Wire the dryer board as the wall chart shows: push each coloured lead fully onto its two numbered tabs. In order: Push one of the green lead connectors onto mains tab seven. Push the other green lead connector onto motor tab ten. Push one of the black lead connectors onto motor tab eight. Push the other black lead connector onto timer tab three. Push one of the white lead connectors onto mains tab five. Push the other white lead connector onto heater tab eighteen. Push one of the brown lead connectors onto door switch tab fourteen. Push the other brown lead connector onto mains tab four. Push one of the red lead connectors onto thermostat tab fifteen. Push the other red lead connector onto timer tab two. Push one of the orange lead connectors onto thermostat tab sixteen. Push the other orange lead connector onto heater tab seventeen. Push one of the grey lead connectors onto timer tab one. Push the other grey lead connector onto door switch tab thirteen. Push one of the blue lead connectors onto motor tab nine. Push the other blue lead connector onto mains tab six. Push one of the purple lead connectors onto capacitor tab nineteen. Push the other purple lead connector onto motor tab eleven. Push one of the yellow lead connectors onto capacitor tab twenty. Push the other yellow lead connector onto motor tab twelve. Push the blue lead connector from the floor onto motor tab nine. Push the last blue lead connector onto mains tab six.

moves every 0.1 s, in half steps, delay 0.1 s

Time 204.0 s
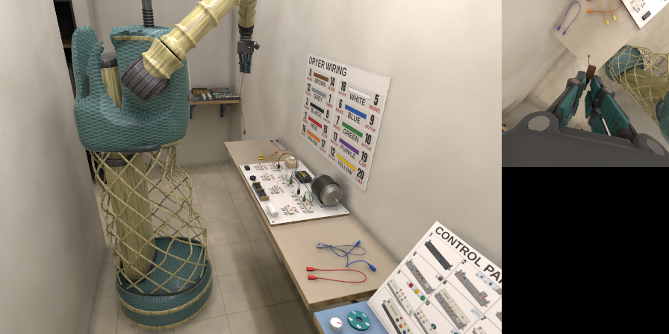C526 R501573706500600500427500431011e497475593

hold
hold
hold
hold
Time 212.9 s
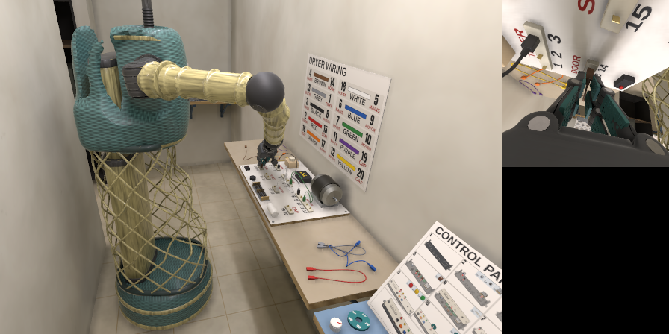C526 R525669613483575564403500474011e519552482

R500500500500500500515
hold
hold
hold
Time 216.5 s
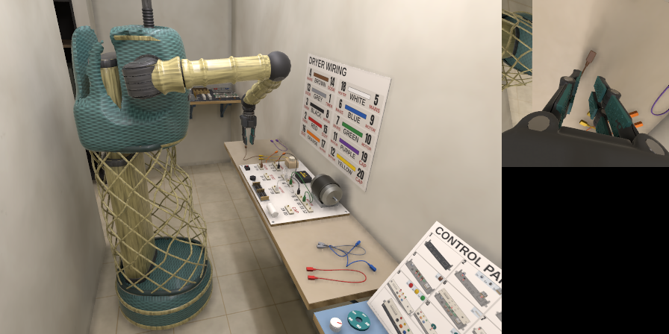C526 R508669678501600494597500526026e534549582

R486528513500520500500
R481534518500526500500
R484530517501524498500
R490528509501514498500
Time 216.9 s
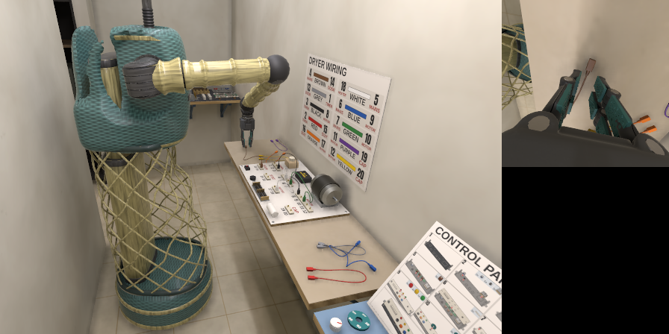C526 R505675681500600494599500511026e534553586

R497524501
R500518500
R500512500
hold
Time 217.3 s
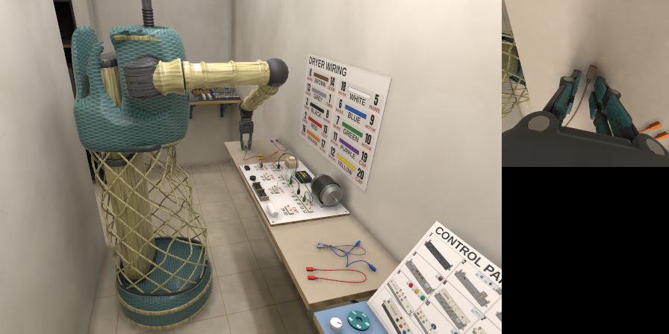C526 R505679682501600494600500507026e533556588

R500506500498500499487
hold
hold
hold
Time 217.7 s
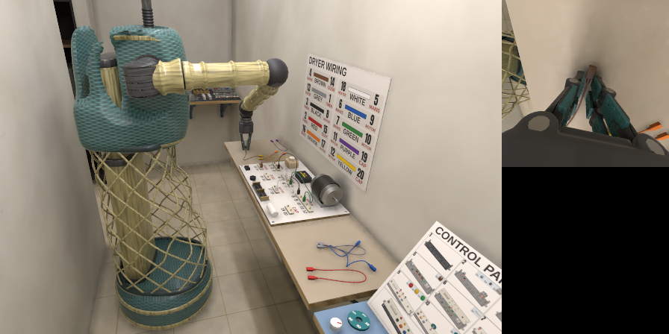C526 R505679682501600493600500508013e533557588

R500504500500500500497
hold
hold
hold
R502494494498500499497
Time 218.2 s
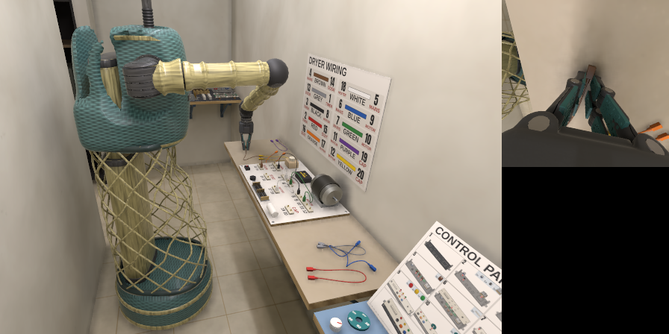C526 R505679682500600494600500508012e533557588

R504480486496498498500
R506456476494494499500
R510434467489490500500
R513412454487488499500
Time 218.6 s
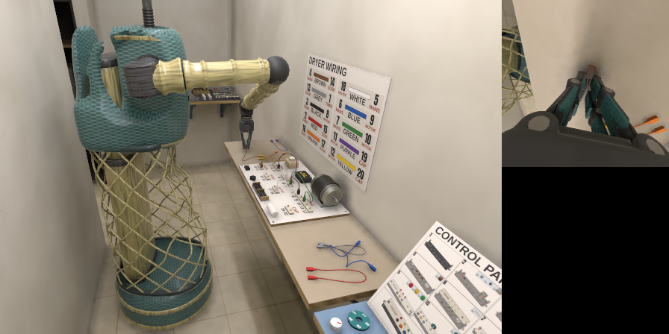C526 R505675679501600492600500510011e533553586

R516394444486486498500
R521384435484486497500
R524386430482486497500
R534402417480488496500
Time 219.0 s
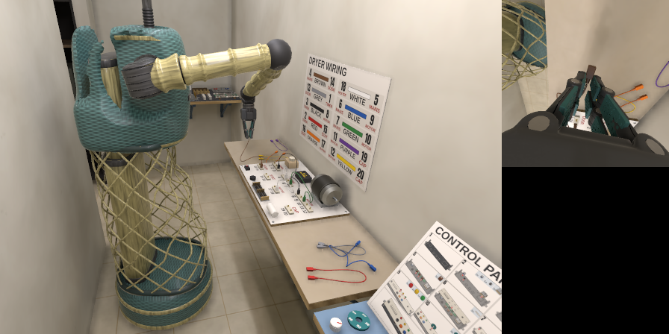C526 R509653667504598482598499520011e533535577

R545420404480492496500
R557440394480496496500e494446423
R562456387480498496500
R566464382480500496500
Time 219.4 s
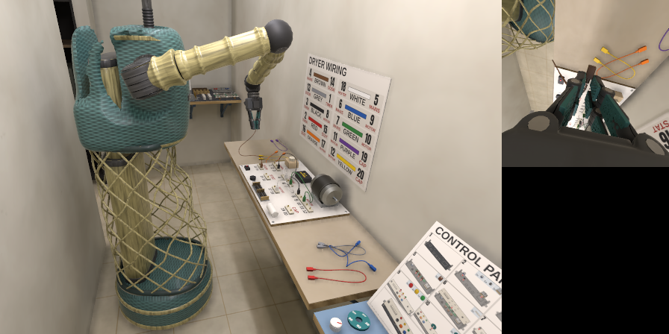C526 R518636647509595470597499526011e531519563

R566464382480500496500
R565464384480500496500
R565466384482500497500
R566466382481500494500
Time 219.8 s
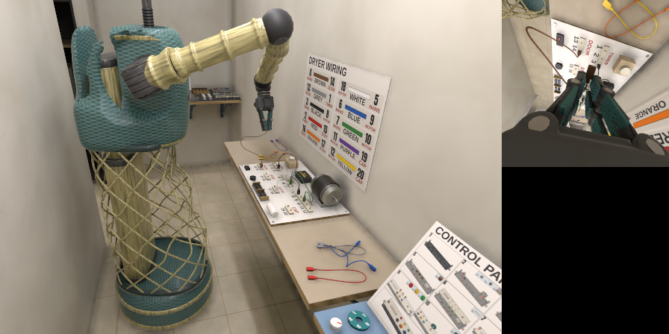C526 R532628622512590458596500527011e528510546

R566466382481500494500
R565466384481502494500e476474433
R563474388480502496500
R559510399478500495500
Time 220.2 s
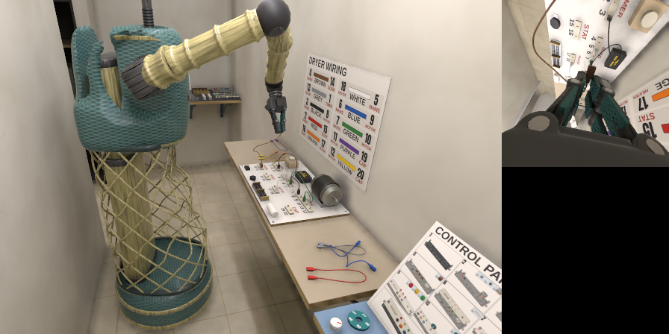C526 R546621597515583447597499526011e523503530

R549554421475500493500
R529596462475500492500
R508622501479498493500
R496630520483498495500e548598586
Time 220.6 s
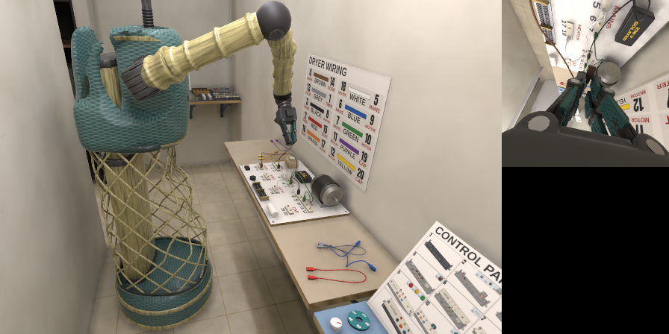C526 R556631580517573434597500525011e526508531

R494624524486500496500
R492608525491500496500
R491582527
R492554525499498497500
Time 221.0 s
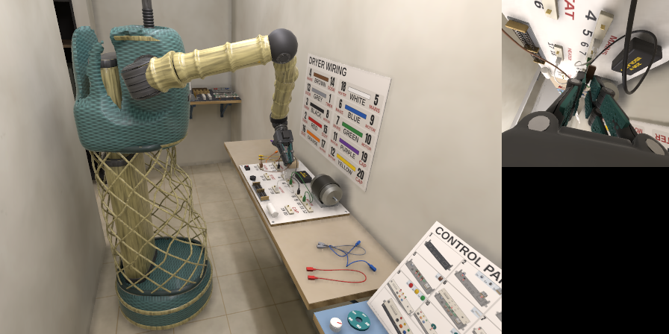C526 R555657584519565426597500525011e534528548

R495532517
R497516507
hold
R500502500
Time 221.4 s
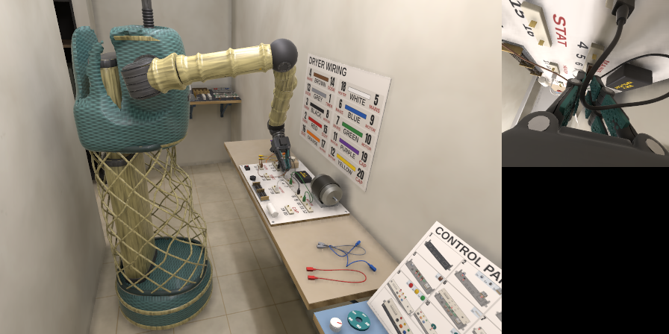C526 R554665588520564426597500526011e536535554

hold
hold
hold
hold
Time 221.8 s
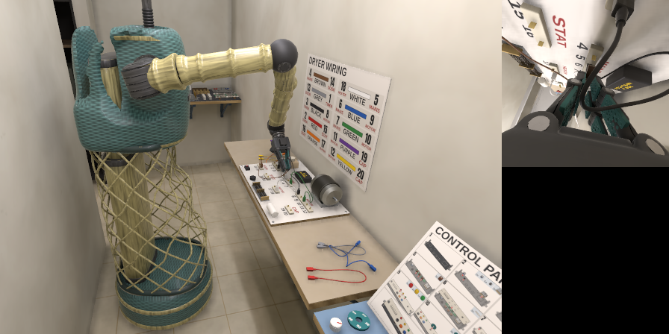C526 R554665588520564426597499526011e536535554

hold
R500508500
R501516498
R500516500
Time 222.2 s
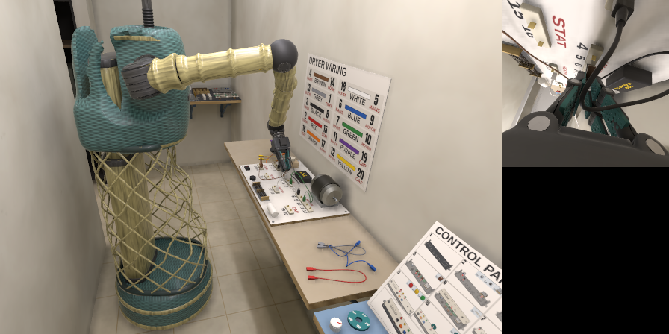C526 R554666588520565426597499526011e536536554

R499510502
R498506506
R499504508
R498502510
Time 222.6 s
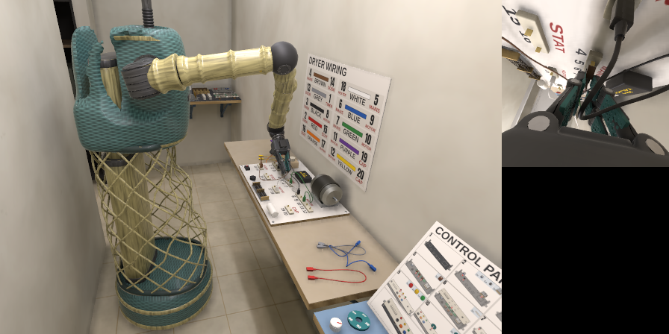C526 R554668588520564426597499526011e536538555

R497502512
R496500515
R495500517
R496502515502500501507
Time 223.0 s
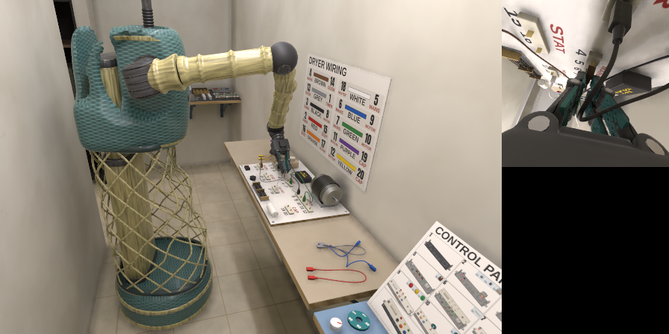C526 R553667589520564426597500526012e536538556

R498504514
R499504513
R498504510
R499504508
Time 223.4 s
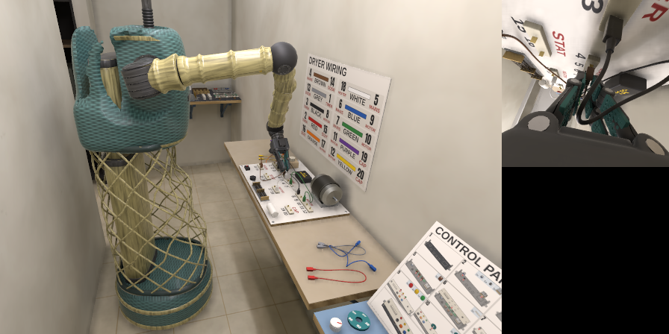C526 R553667592520564425597500526012e536538558

hold
hold
hold
R498502504502498501490
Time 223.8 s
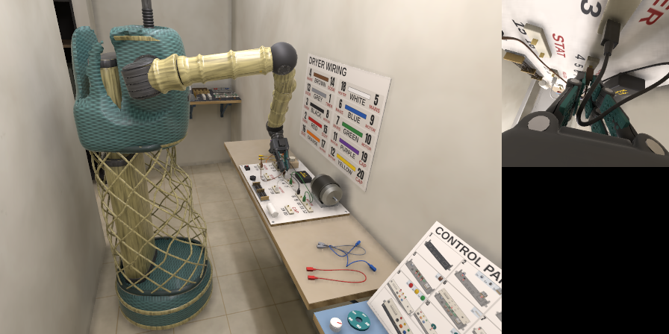C526 R553668592520564426597500526012e536538558

hold
R498502504502500501500
hold
R499504502
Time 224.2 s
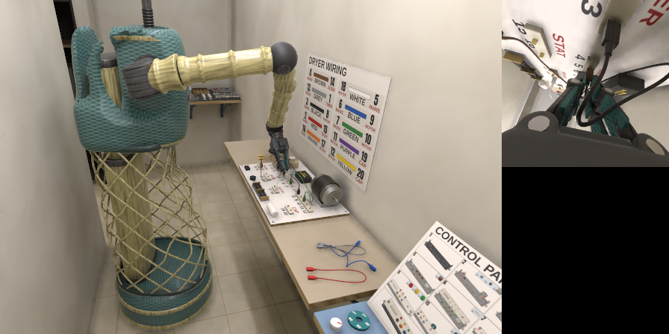C526 R553668592520564426596500526011e536538558

R499510502
R499514502
R500518500
R500520500
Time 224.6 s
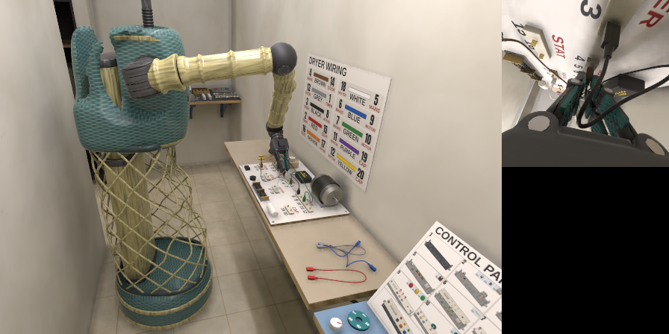C526 R552668592520564426596500526011e536539558

R501520498
R501522498
R501526498
R502502501500500500500
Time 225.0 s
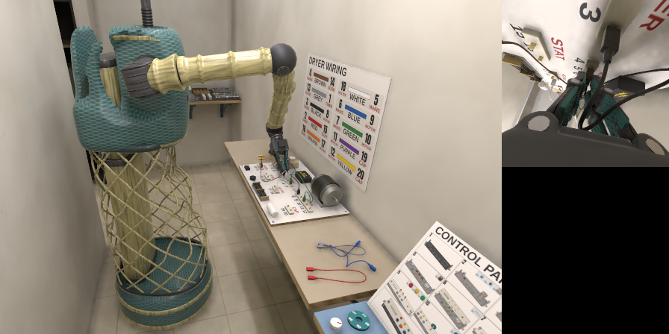C526 R552669592521563425597499526011e537540558

R502502501502500501500
hold
hold
hold
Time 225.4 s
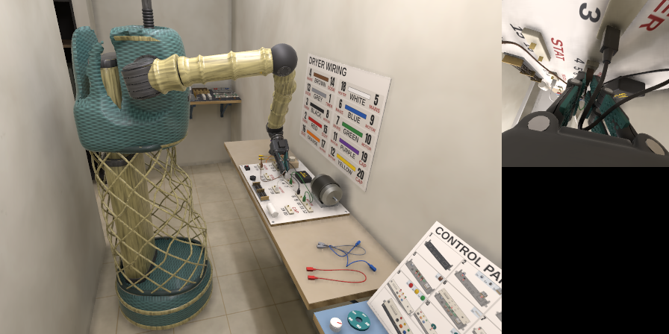C526 R552669592520564426597500526011e537539558

hold
R501500503502500501500
R501498503
hold
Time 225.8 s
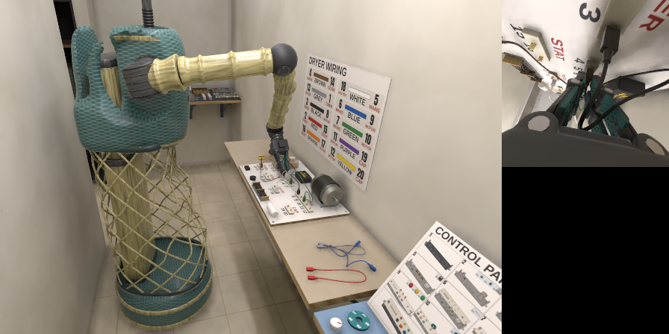C526 R552669592520564426597500526011e537539558

hold
R501498503500500500515
hold
hold
hold
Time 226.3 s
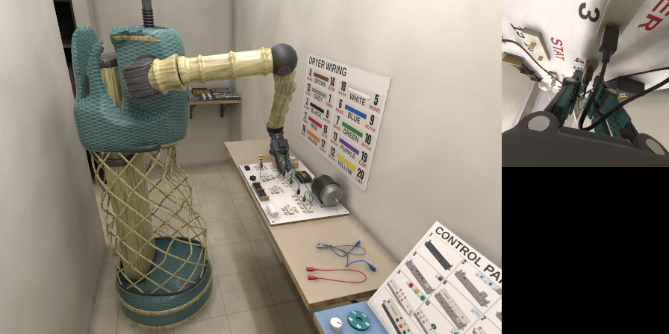C526 R553669592520564426597500526027e537539558

R498494506
R494484513
R491466531506498501500
R485444550515498504500
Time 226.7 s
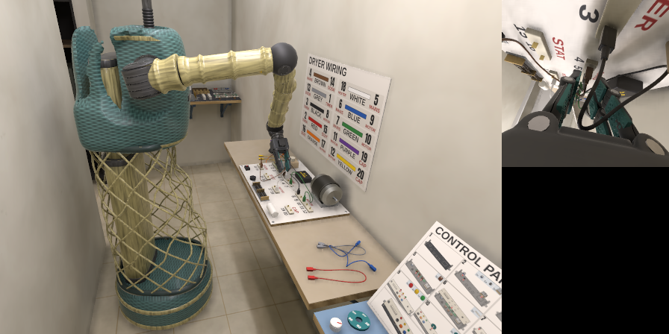C526 R552667594520564426597500526026e536538559

R484432552531500509500
R486436542552502516500e482424410
R493440521567498520500e465390389
R497444492571494522500e450380374
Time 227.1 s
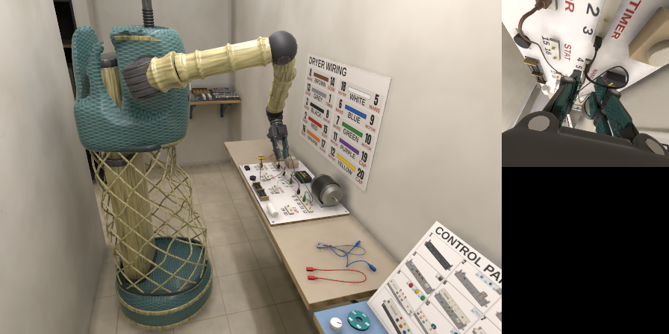C526 R549655604515581443596500526026e534526549

R499456456561488520500e445410354
R508478410540480513500e450460343
R514498376520476509500
R515508363508476506500
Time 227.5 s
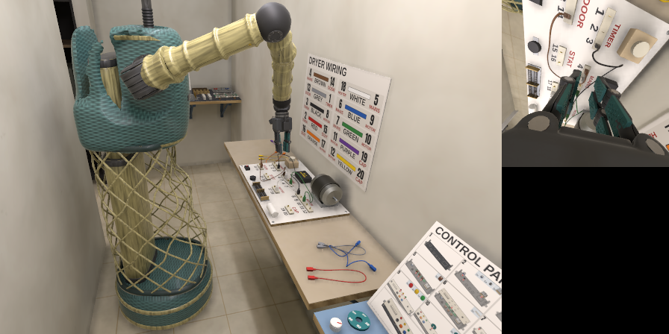C526 R549646595507598482593499536026e523507520

R514508367504476502500
R513508368502474501500
R513508368499474502500
R514510367499476502500
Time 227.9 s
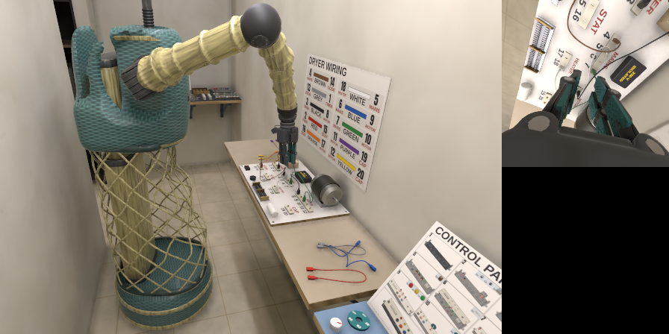C526 R553648566508599489585499553026e512509491

R514510367501476503500
R515508369502474501500
R514506367500474500500
R513508368499476502500
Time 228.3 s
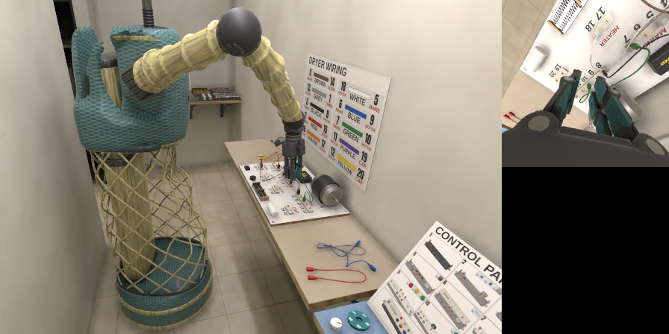C526 R556650537509599492573499568026e497513469

R515508369499476502500
R513510368499474502500
R516508367499474502500
R513508368499476502500
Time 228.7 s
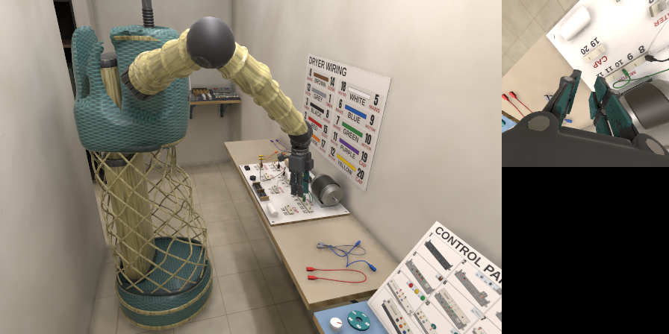C526 R558652508509599494559500581026e481518452

R515506369499476502500
R515506369499474502500
R516508367499474502500
R513508368499476502500e451552462
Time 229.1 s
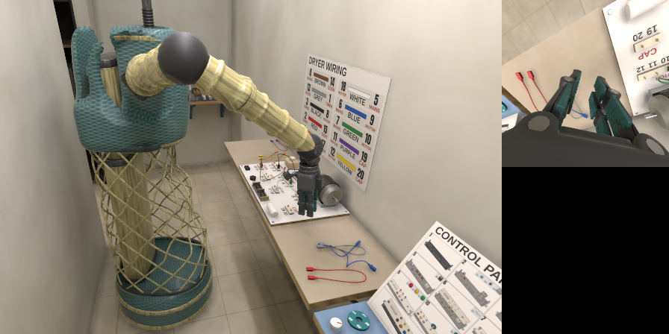C526 R561653479508600497542500591026e467526440

R512512370499474502500e458554467
R514518371499472502500e475546478
R514534391499474502500e497534492
R508560430497476501500
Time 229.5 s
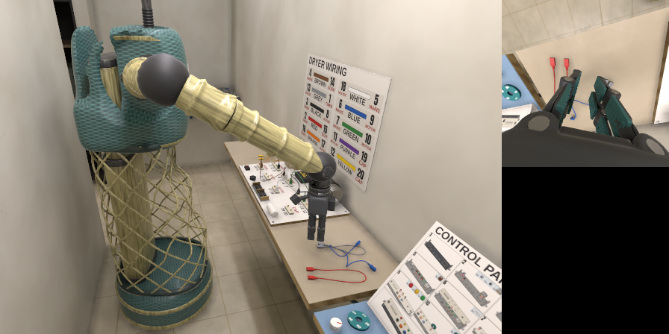C526 R564656450506600499523499597026e458537433

R505568467498480499500
R503552493498486499500
R499528506
R500508511
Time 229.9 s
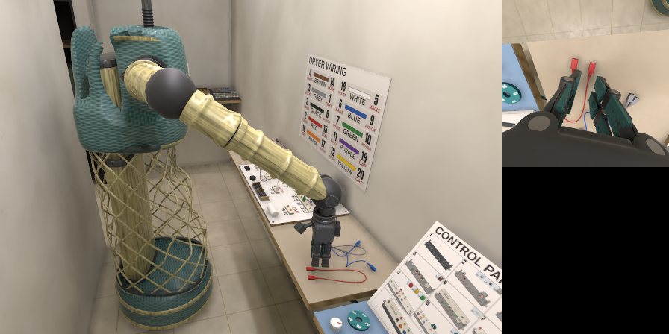C526 R565670438505600500509499600026e463543434

hold
hold
hold
hold
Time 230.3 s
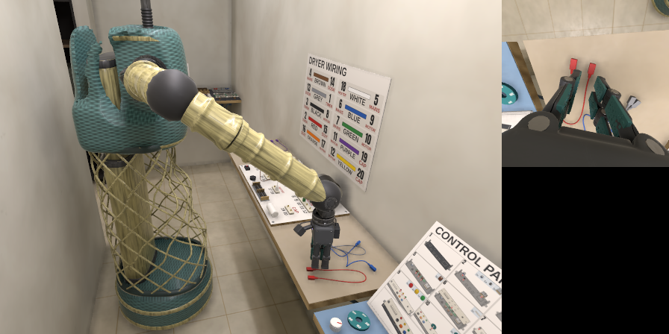C526 R565671439506600500508500600026e463543434

hold
R498500506
hold
hold
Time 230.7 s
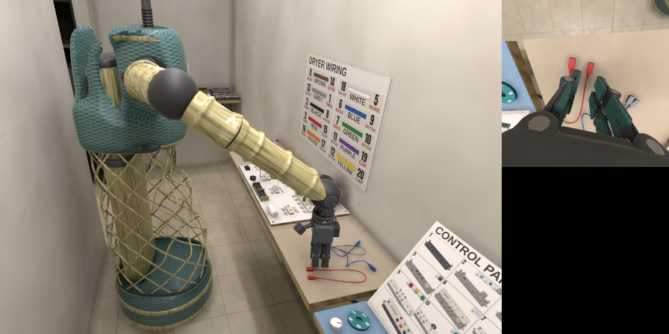C526 R565670440506600499508500600026e463543434

R498502499
hold
hold
R502508496500496500500
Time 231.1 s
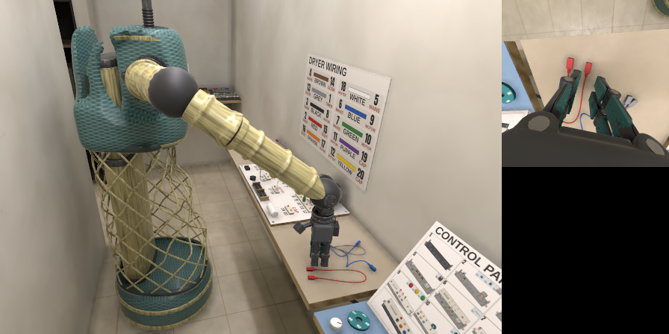C526 R565670441506600499508500600026e463543434

R503520499500494500500
R504524502500492500500
R503524503501492498500
R501522503499494497500
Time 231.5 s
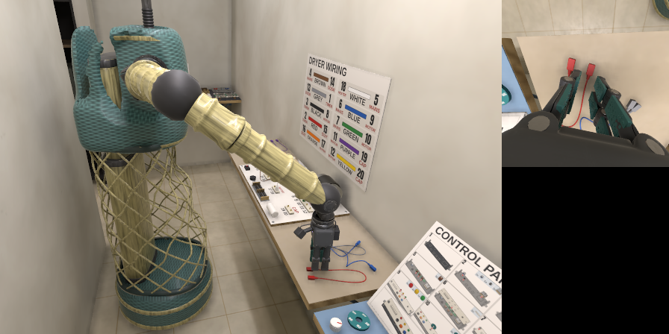C526 R566674440506600500505500600026e465545435

R499522502
R501516503
R498512504500500500500
R498508504
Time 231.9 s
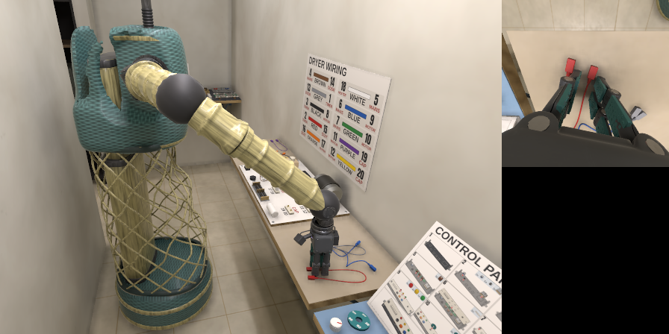C526 R566679440507600500502500600026e468547436

hold
R499506502500500500490
R497506501500500500490
R498506499502500501490
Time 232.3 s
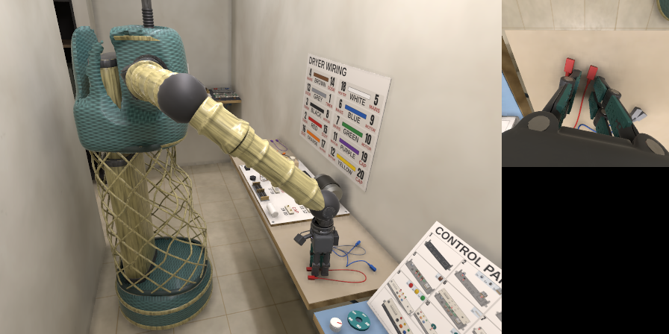C526 R566679440506600499502501600024e468547436

hold
R498506499498500499497
R500506500499500497500
R499504502501500498497
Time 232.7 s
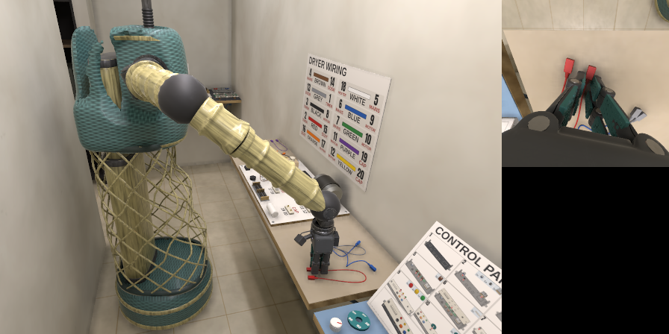C526 R566680440506600500502500600012e468547436

hold
hold
hold
R497500501500500500500
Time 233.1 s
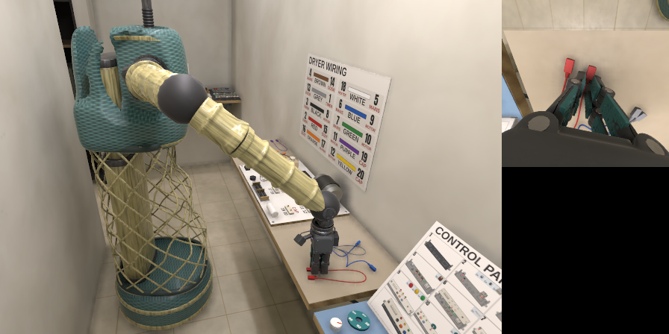C526 R566680440506600500502500600011e468547436

R497492501499502502500
R500480500499508502500
R500466500501516503500
R498456499501524503500
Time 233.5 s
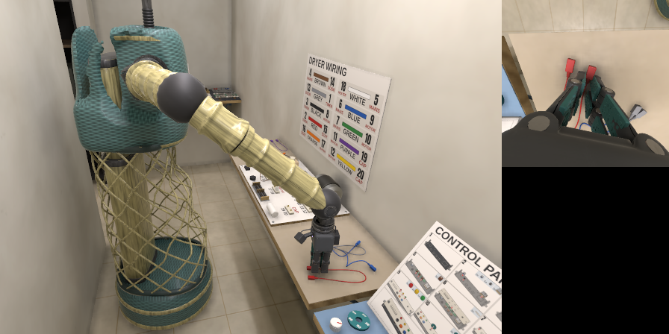C526 R566677439505600500506500600011e468546436

R498450499501532503500
R497442497501542503500
R498436495500552504500
R499428493500560504500e487468499
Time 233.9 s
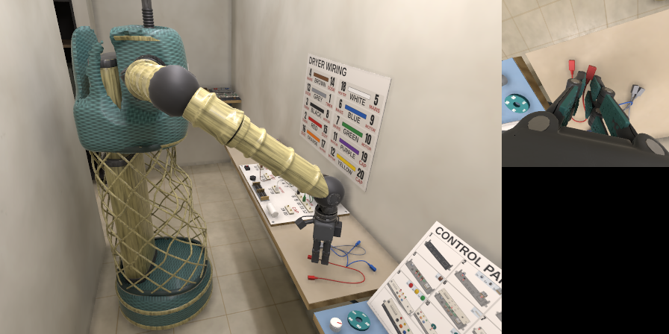C526 R565666438503600500533499594011e464542435

R499420491501568503500e483462499
R499412491501578503500
R498406490503586503500
R499400487503596503500
